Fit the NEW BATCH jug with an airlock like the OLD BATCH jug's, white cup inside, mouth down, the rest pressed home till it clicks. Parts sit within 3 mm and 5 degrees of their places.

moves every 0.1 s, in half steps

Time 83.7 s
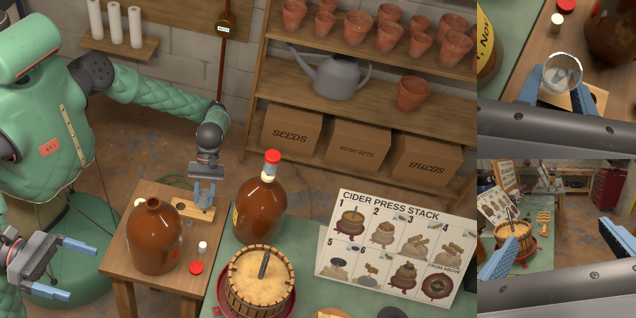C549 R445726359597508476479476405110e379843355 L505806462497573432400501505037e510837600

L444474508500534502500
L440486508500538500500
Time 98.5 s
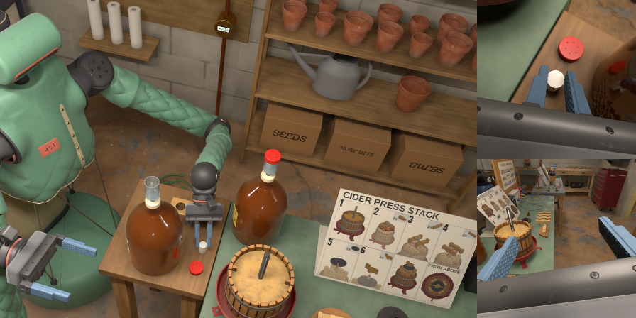C549 R444726359597508476479476405110e379843355 L506817430504570429400500494023e514839578

L498480504
L498458504
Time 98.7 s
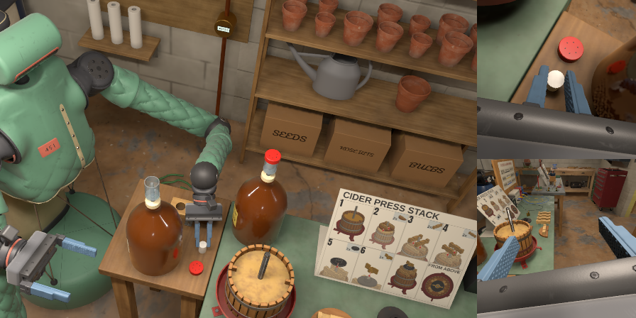C549 R444726359597508476479476405110e379843355 L506816430504570429400500494023e515838578

L498436504
L498422504
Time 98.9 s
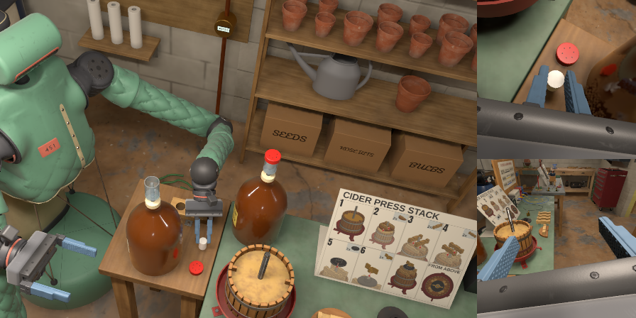C549 R444726359597508476479476405110e379843355 L506809430504570429400500494023e517835576

L496406504
L494398504
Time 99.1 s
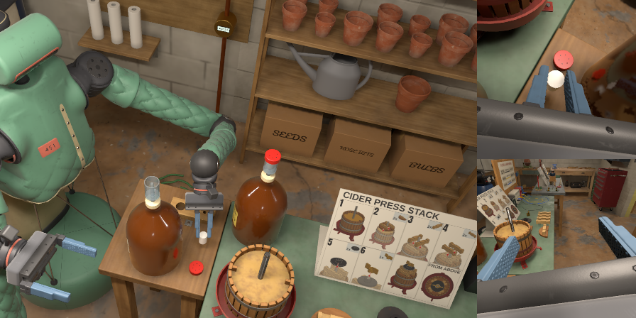C549 R444726359597508476479476405110e379843355 L506800430504570429400500494023e520831573

L490390506
L486390506500498500500
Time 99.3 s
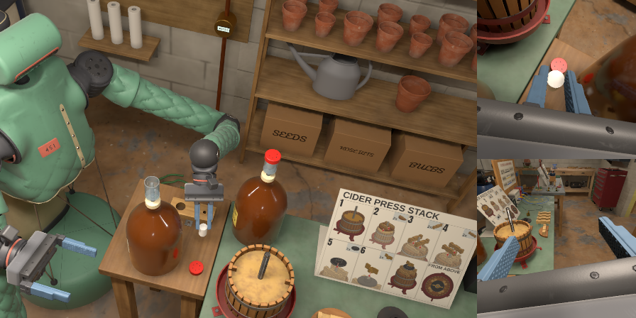C549 R444726359597508476479476405110e379843355 L505789431504570429400500494023e523824569

L486390506
L484390506500498500500
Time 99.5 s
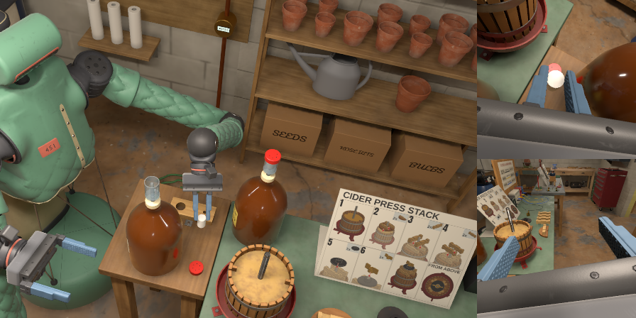C549 R444726359597508476479476405110e379843355 L504778431505570429400500493023e526817564

L480394505500498500500e519442451
L478390505e518440446
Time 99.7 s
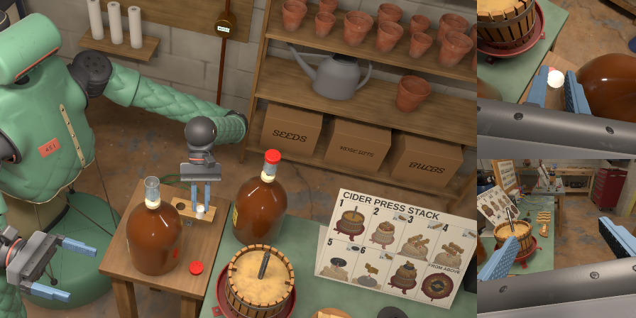C549 R444726359597508476479476405110e379843355 L502767431506570429400500492023e529811559

L476390503500496500500
L476394503
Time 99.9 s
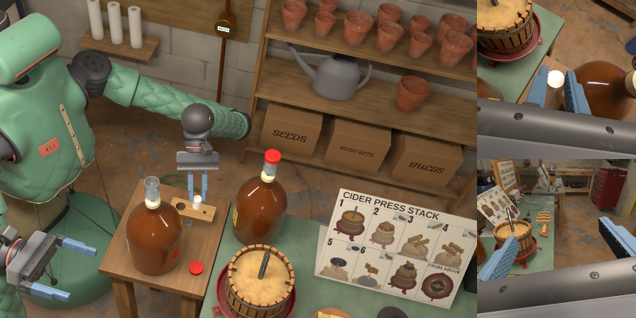C549 R444726359597508476479476405110e379843355 L499756431506570429400500491023e531803553

L476394503
L476398503498498500500
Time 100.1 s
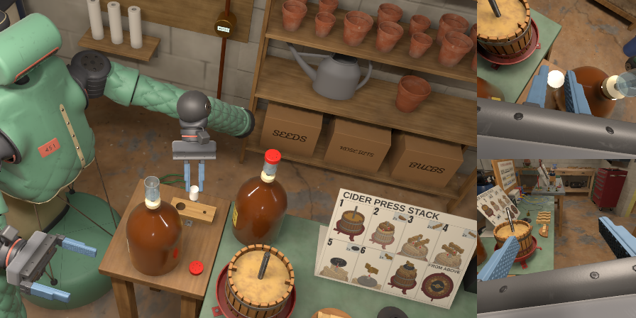C549 R444726359597508476479476405110e379843355 L497745431507570429400500491023e532794549

L476406501
L478418501500498500500e509424482
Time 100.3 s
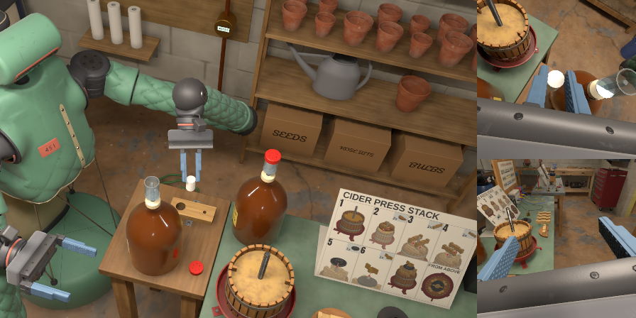C549 R444726359597508476479476405110e379843355 L495737431507570429401500490023e533786544

L480428503500498500500e510420502
L484436506e506438500
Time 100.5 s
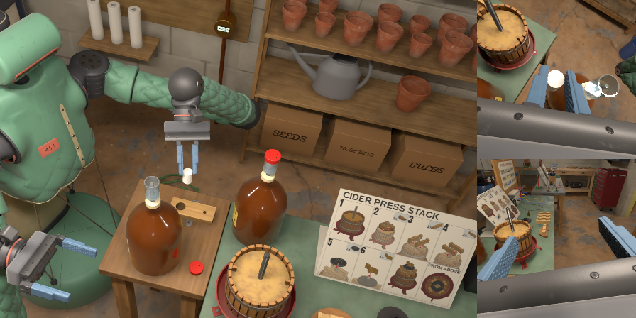C549 R444726359597508476479476405110e379843355 L492727431508570429401500489023e535777544

L486448504
L488460502
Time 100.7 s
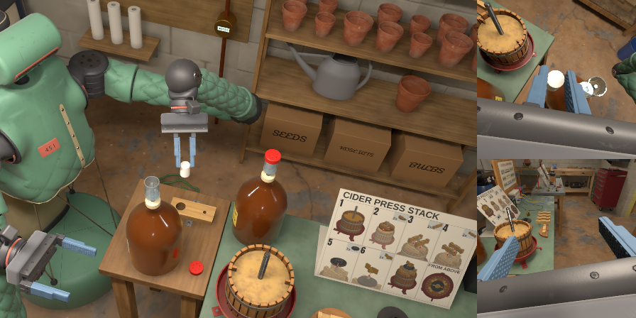C549 R444726359597508476479476405110e379843355 L491722431508570429401500489023e535771543

L494476502
hold
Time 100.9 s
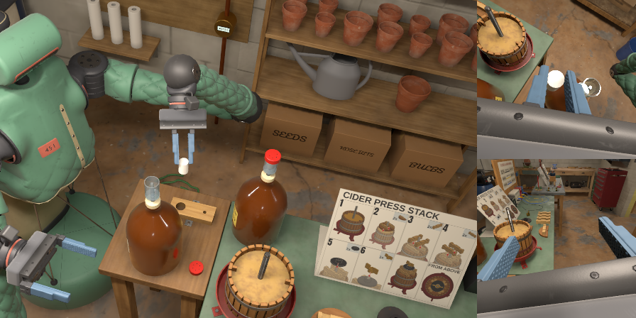C549 R444726359597508476479476405110e380843355 L490719431508570429401500489023e535769542

hold
hold
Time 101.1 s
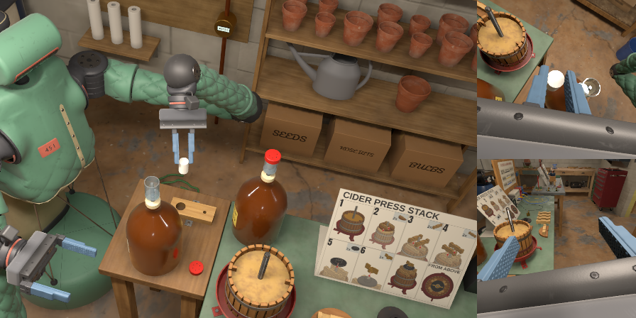C549 R444726359597508476479476405110e380843355 L490719431508570429401500489023e535769542

hold
L482496497
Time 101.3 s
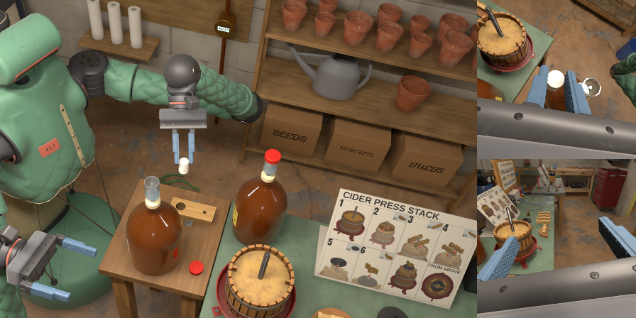C549 R444726359597508476479476405110e380843355 L490719431508570429401500489023e535769542

L466496493
L454498491
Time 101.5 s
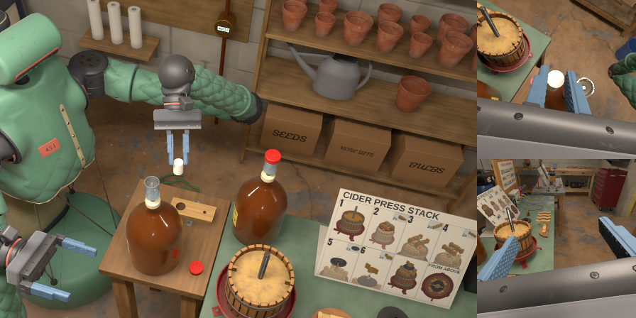C549 R444726359597508476479476405110e379843355 L487719430508570429401500489023e534768540

L452498491500498500500
L452498493
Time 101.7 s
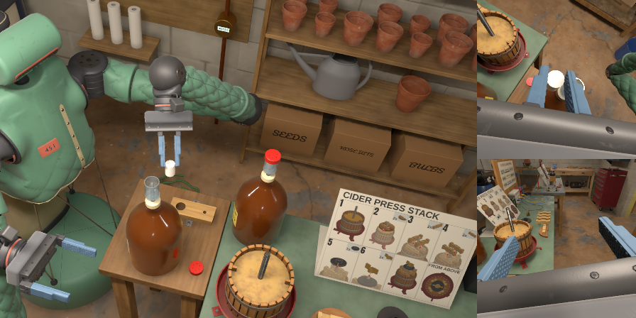C549 R444726359597508476479476405110e379843355 L482719428509570429401500488023e534767537

L450500493e496482486
L454506491e502472506
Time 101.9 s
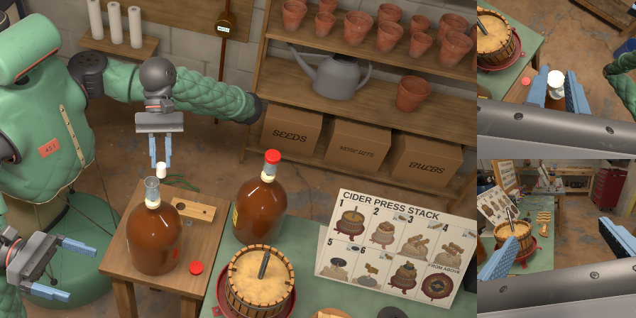C549 R444726359597508476479476405110e380843355 L477720427509570429401500488023e533764535

L462510493e500480504
L472518497
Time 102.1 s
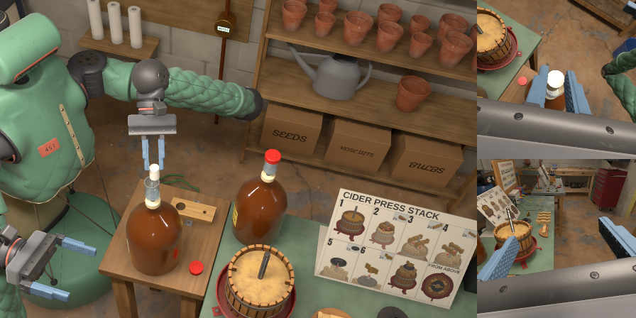C549 R444726359597508476479476405110e380843355 L472722426509570429401500488023e533760536

L484528500
L494526502
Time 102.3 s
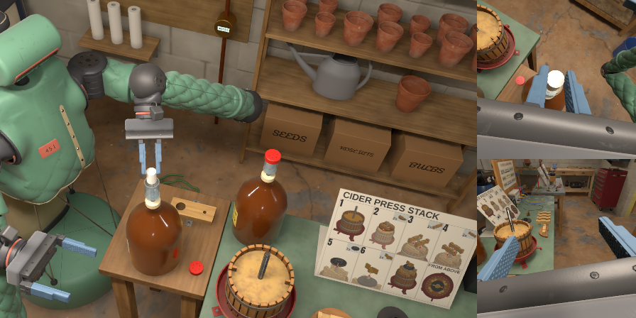C549 R444726359597508476479476405110e380843354 L471725425509570429401500488023e533762535

L498528504
L498524504
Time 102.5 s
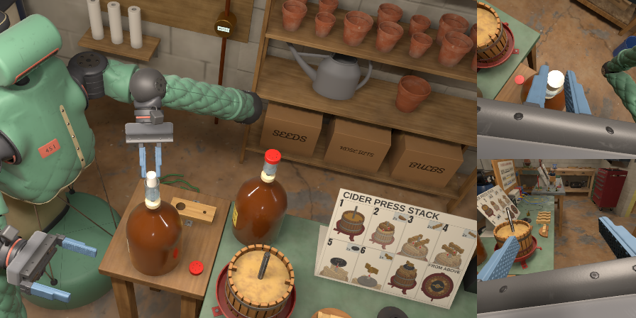C549 R444726359597508476479476405110e380843354 L471727425509570429401500488023e534764536

L498520504
L500518502
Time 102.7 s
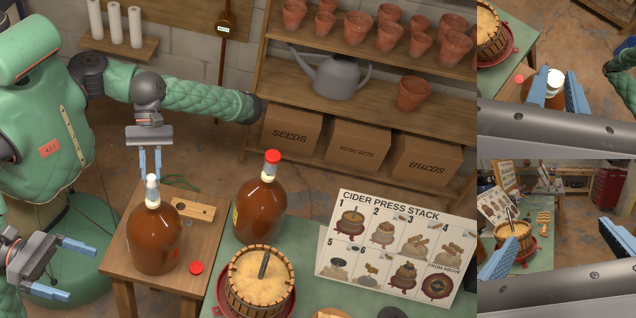C549 R444726359597508476479476405110e380843354 L471730425509570429401500488023e534766537

L500514502500500500513
hold
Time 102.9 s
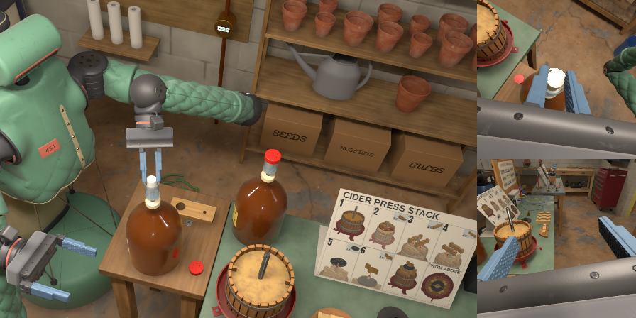C549 R444726359597508476479476405110e380843354 L471731425509570429401500488023e534767537

L498500504
hold
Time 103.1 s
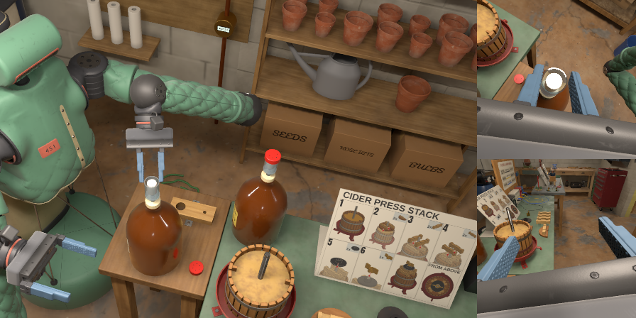C549 R444726359597508476479476405110e380843354 L471732425509570429401500488036e534768537

hold
hold
L510478502
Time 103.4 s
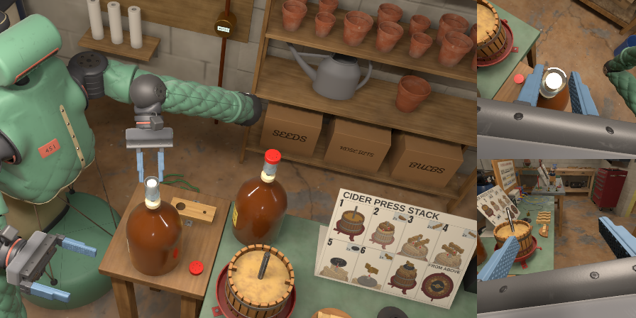C549 R444726359597508476479476405110e380843354 L471732425509570429401500488036e534768537

L524462503500502500500
L550476505498506500500
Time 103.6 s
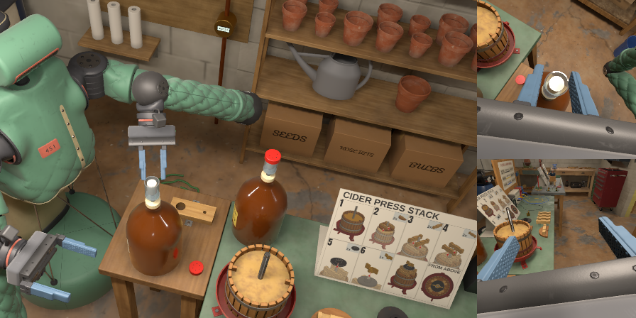C549 R444726359597508476479476405110e380843354 L473728425508570429401500488036e534766538

L576504504496508500500
L590538505496510500500
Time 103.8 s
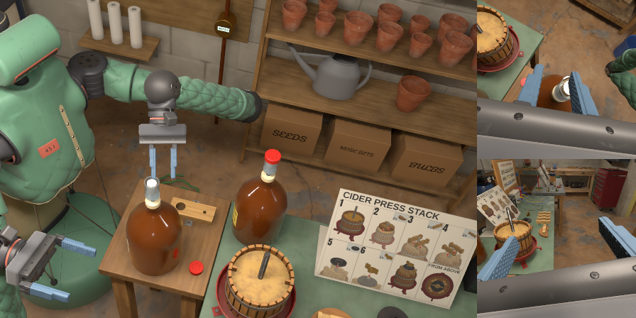C549 R444726359597508476479476405110e380843354 L481729426506569428400500491036e535770543

L584560502496512500521
L576578502496514500500
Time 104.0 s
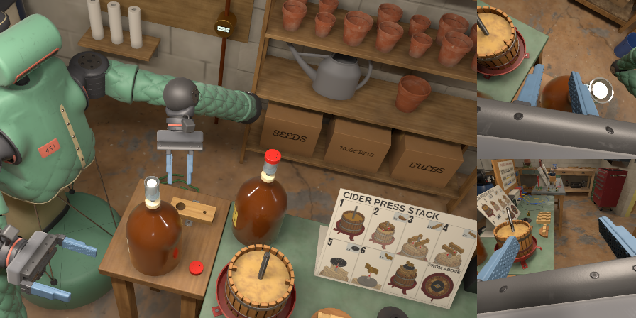C549 R445726359597509476479476405110e380843354 L490735426503569427400500496036e535777549

L566586500496514500500
L552592500496512500500
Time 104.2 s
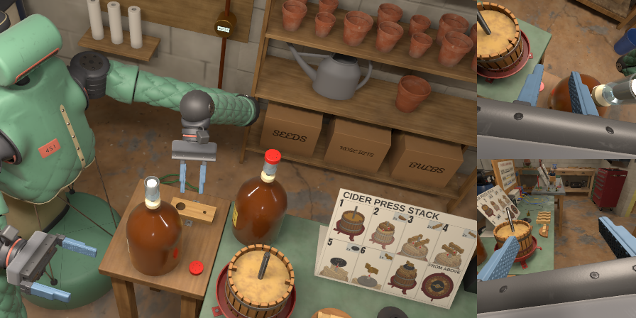C549 R444726359597508476479476405110e380843354 L497744426499568426400500501036e535787555

L544600497496512500500
L534604497496512500500
